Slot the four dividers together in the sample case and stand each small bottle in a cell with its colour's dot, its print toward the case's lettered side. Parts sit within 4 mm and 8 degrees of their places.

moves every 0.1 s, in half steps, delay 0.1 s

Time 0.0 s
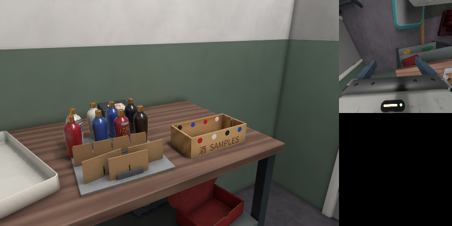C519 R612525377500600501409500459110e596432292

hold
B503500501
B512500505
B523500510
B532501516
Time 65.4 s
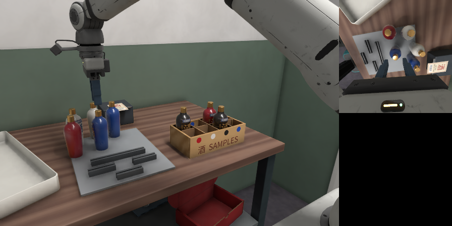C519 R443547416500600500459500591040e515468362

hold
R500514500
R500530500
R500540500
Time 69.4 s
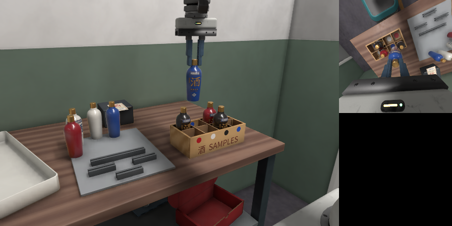C519 R518522429498600500403499476019e559439350

R605490519500444500500
R602494517500452500500
R592504517501468497500
R576516513501482497500
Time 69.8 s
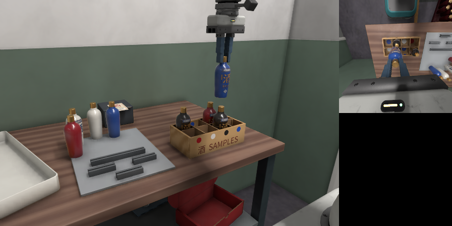C519 R540521433498600500419499442019e567437348

R549524507500490500500
R524524503500496500500
R507514502
R501504502
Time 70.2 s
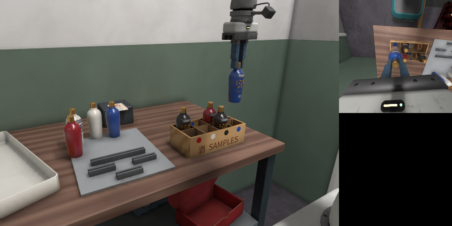C519 R549526434499600500422499437019e570437348

hold
hold
R499514498
R499532498
R499554498
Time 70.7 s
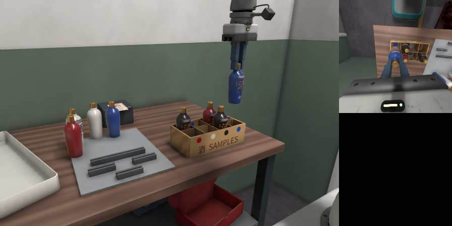C519 R549527434499600501422500437019e569438349

R500566500
R500574500
R500570500
R499564498
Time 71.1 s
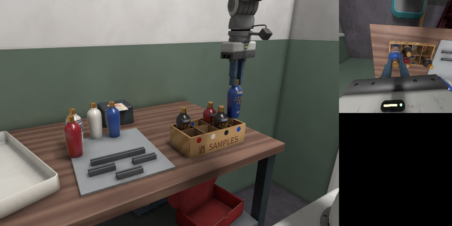C519 R549541434499600500422500437019e568440354

R499556498
R500548500
R502540499
R502530499
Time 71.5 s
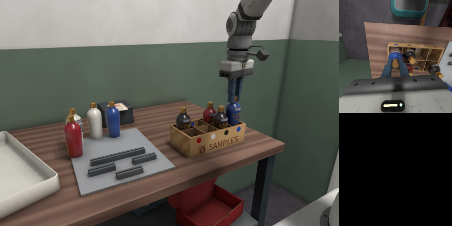C519 R549554434499600500422500437019e567442360

R499522498
R499514498
R500506500500500500521
hold
